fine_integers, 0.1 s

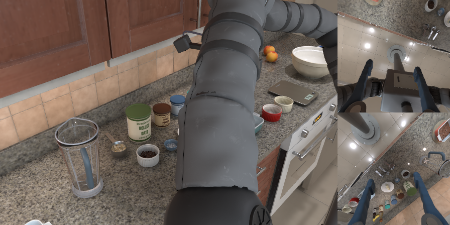R 458 -114 1311, 22 4 -97, 66 73 18, 118. L 315 129 1407, 0 0 -100, 0 -100 0, 124. Camera 114 583 1767, 49 -67 -55, -81 -59 0
45766,-11403,131123,10795,27411,1802,11800,31503,12893,140746,31397,20,11,12400

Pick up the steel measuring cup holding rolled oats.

50231,-11196,128202,13501,25694,2757,11500,31497,12880,140747,31397,20,3,12400
